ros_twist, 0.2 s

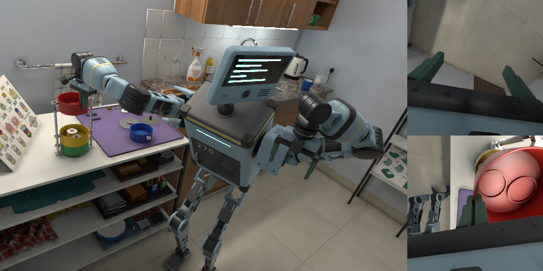R 371 -562 277, 0 0 -100, 9 -100 0, 3. L 305 341 426, 0 0 -100, 0 100 0, 110. Base. Camera 1134 427 921, -78 -38 -50, -53 82 20

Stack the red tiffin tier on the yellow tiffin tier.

right_twist: {linear: {x: 0.003, y: 0.001, z: -0.033}, angular: {x: 0.00, y: 0.00, z: 0.00}}
right_gripper: {position: 0.000}
left_twist: {linear: {x: 0.000, y: 0.000, z: 0.000}, angular: {x: 0.00, y: 0.00, z: 0.00}}
left_gripper: {position: 0.110}
cmd_vel: {linear: {x: 0.000, y: 0.000}, angular: {z: 0.00}}
